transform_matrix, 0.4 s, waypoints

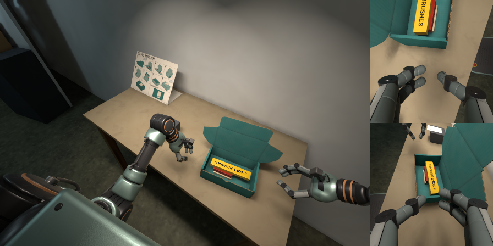R 497 -170 221, 25 70 -67, 97 -12 23, 20, tips 0 -18 144, 12 20 146, -12 20 146. L 496 202 127, 21 -34 -92, -98 -9 -19, 19, tips 0 19 146, 12 -18 147, -12 -17 146. Base. Camera 126 35 750, 63 31 -71, 43 -90 0
right matrix: -0.080 0.966 0.246 0.497 0.706 -0.119 0.698 -0.170 0.704 0.229 -0.673 0.221; gripper: 0.020; thumb: 0.000 -0.018 0.144; index: 0.012 0.020 0.146; middle: -0.012 0.020 0.146
left matrix: 0.023 -0.978 0.206 0.496 -0.937 -0.093 -0.337 0.202 0.349 -0.186 -0.919 0.127; gripper: 0.019; thumb: 0.000 0.019 0.146; index: 0.012 -0.018 0.147; middle: -0.012 -0.017 0.146
base: 0.000 0.000 0.000

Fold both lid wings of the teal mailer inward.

right matrix: -0.083 0.910 0.407 0.579 0.521 -0.309 0.796 -0.160 0.850 0.278 -0.448 0.267; gripper: 0.018; thumb: 0.000 -0.019 0.146; index: 0.012 0.019 0.147; middle: -0.012 0.019 0.147
left matrix: -0.550 -0.819 0.161 0.509 -0.729 0.377 -0.572 0.186 0.408 -0.432 -0.804 0.130; gripper: 0.020; middle: -0.012 -0.018 0.146
